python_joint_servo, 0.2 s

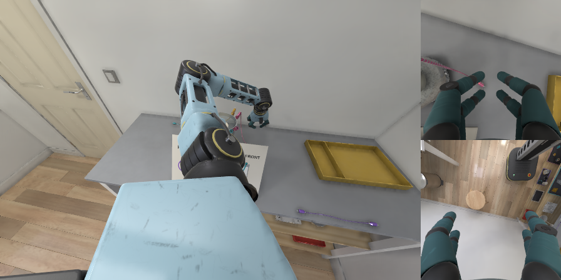R joints 17 134 -7 89 133 -103 -96, 329 -486 514, 0 0 -100, 0 100 0, 112, tips 19 -66 131, 19 66 131, -19 66 131, -19 -66 131. L joints 58 106 -81 97 -108 52 1, 358 663 174, 23 37 -90, 97 -8 22, 19, tips 19 18 131, 19 -18 131, -19 -18 131, -19 18 131. Torso joints 830. Base. Head 86 46. Camera 57 81 671, 5 69 -72, 100 -7 0
right.servo_j([0.305, 2.346, -0.130, 1.547, 2.320, -1.799, -1.681])
right.gripper.move(0.112)
right.move_thumb(0.019, -0.066, 0.131)
right.move_index(0.019, 0.066, 0.131)
right.move_middle(-0.019, 0.066, 0.131)
right.move_ring(-0.019, -0.066, 0.131)
left.servo_j([1.019, 1.848, -1.420, 1.694, -1.893, 0.907, 0.022])
left.gripper.move(0.019)
left.move_thumb(0.019, 0.018, 0.131)
left.move_index(0.019, -0.018, 0.131)
left.move_middle(-0.019, -0.018, 0.131)
left.move_ring(-0.019, 0.018, 0.131)
torso.move(0.830)
base.move(0.000, 0.000, 0.000)
head.move(1.500, 0.806)

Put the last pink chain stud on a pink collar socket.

right.servo_j([0.304, 2.347, -0.130, 1.547, 2.320, -1.798, -1.681])
left.servo_j([0.988, 1.668, -1.427, 1.562, -1.876, 1.039, 0.318])
left.gripper.move(0.020)
base.move(0.000, 0.000, 0.001)
head.move(1.497, 0.806)
